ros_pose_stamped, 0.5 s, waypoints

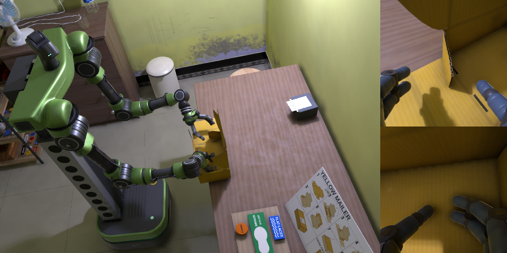R 605 -121 786, 43 26 -86, 16 -97 -21, 24, tips 0 -22 146, 12 21 147, -12 16 145. L 597 86 817, 67 -37 -65, -52 -85 -5, 94, tips 0 56 146, 12 -55 147, -12 -54 147. Base. Camera 705 -1132 2339, -10 63 -77, 99 -4 -16
right_pose: {position: {x: 0.6054, y: -0.1214, z: 0.7860}, orientation: {x: -0.964, y: -0.053, z: -0.232, w: 0.120}}
right_gripper: {position: 0.0237}
right_thumb: {thumb_x: 0.0000, thumb_y: -0.0224, thumb_z: 0.1458}
right_index: {index_x: 0.0115, index_y: 0.0207, index_z: 0.1466}
right_middle: {middle_x: -0.0115, middle_y: 0.0162, middle_z: 0.1449}
left_pose: {position: {x: 0.5970, y: 0.0860, z: 0.8170}, orientation: {x: 0.872, y: -0.256, z: 0.408, w: 0.090}}
left_gripper: {position: 0.0937}
left_thumb: {thumb_x: 0.0000, thumb_y: 0.0561, thumb_z: 0.1459}
left_index: {index_x: 0.0115, index_y: -0.0549, index_z: 0.1471}
left_middle: {middle_x: -0.0115, middle_y: -0.0543, middle_z: 0.1468}
base: {forward: 0.0000, left: 0.0000, turn_left: 0.000}

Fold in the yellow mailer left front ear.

right_pose: {position: {x: 0.6045, y: -0.1195, z: 0.7737}, orientation: {x: -0.964, y: -0.052, z: -0.228, w: 0.124}}
right_gripper: {position: 0.0377}
right_thumb: {thumb_x: 0.0000, thumb_y: -0.0227, thumb_z: 0.1458}
right_index: {index_x: 0.0115, index_y: 0.0210, index_z: 0.1467}
right_middle: {middle_x: -0.0115, middle_y: 0.0434, middle_z: 0.1513}
left_pose: {position: {x: 0.6136, y: 0.1330, z: 0.8227}, orientation: {x: 0.962, y: 0.035, z: 0.272, w: -0.010}}
left_gripper: {position: 0.0988}
left_thumb: {thumb_x: 0.0000, thumb_y: 0.0586, thumb_z: 0.1454}
left_index: {index_x: 0.0115, index_y: -0.0578, index_z: 0.1466}
left_middle: {middle_x: -0.0115, middle_y: -0.0570, middle_z: 0.1462}
base: {forward: -0.0001, left: -0.0001, turn_left: 0.000}
